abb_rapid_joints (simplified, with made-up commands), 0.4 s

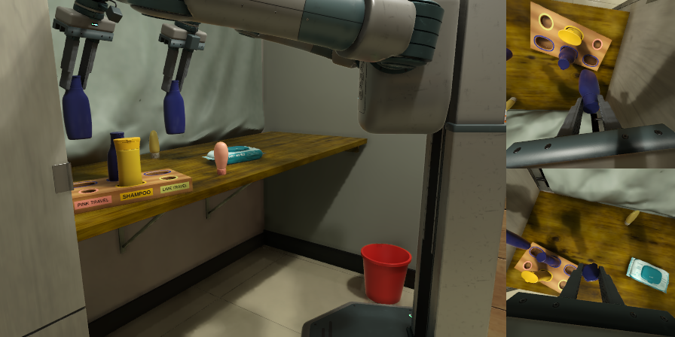R joints 108 15 -90 97 -96 98 103, 651 -29 1024, 36 -15 -92, -39 -92 0, 36. L joints 99 29 -81 75 -100 84 33, 811 181 1035, 42 -9 -91, 22 98 0, 35. Torso joints 598. Base. Camera 205 998 1025, 20 -96 -22, -98 -20 -1
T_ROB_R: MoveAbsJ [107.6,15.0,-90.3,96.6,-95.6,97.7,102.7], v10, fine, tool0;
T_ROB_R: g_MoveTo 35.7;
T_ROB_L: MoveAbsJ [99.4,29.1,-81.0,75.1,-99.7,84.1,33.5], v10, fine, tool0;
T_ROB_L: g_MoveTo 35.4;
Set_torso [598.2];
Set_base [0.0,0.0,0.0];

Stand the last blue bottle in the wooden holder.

T_ROB_R: MoveAbsJ [101.7,5.6,-93.7,87.2,-101.5,93.0,103.2], v300, fine, tool0;
T_ROB_R: g_MoveTo 27.2;
T_ROB_L: MoveAbsJ [92.5,32.2,-82.9,79.4,-104.4,78.1,35.8], v300, fine, tool0;
T_ROB_L: g_MoveTo 25.5;
Set_base [0.0,0.1,0.0];
